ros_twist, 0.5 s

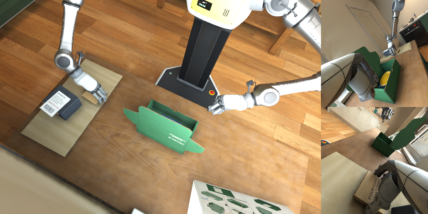R 623 -356 23, 0 2 -100, 8 100 2, 92, tips 9 -6 133, 25 97 135, 7 107 135, -11 97 131. L 502 187 161, 29 -41 -87, -50 71 -50, 0, tips 22 -47 87, 19 -51 134, 7 -47 81, -11 -43 71. Base. Camera 1013 119 989, -44 -14 -88, -45 89 9

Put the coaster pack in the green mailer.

right_twist: {linear: {x: 0.001, y: 0.001, z: 0.016}, angular: {x: 0.00, y: 0.00, z: 0.00}}
right_gripper: {position: 0.072}
right_thumb: {thumb_x: 0.001, thumb_y: 0.026, thumb_z: 0.000}
right_index: {index_x: -0.002, index_y: -0.014, index_z: 0.000}
right_middle: {middle_x: 0.000, middle_y: -0.008, middle_z: 0.000}
right_ring: {ring_x: 0.000, ring_y: -0.005, ring_z: 0.000}
left_twist: {linear: {x: 0.000, y: 0.001, z: 0.000}, angular: {x: 0.00, y: 0.00, z: 0.00}}
left_gripper: {position: 0.000}
left_thumb: {thumb_x: 0.000, thumb_y: 0.000, thumb_z: 0.000}
left_index: {index_x: 0.000, index_y: 0.000, index_z: 0.000}
left_middle: {middle_x: 0.000, middle_y: 0.000, middle_z: 0.000}
left_ring: {ring_x: 0.000, ring_y: 0.000, ring_z: 0.000}
cmd_vel: {linear: {x: 0.000, y: 0.000}, angular: {z: 0.000}}
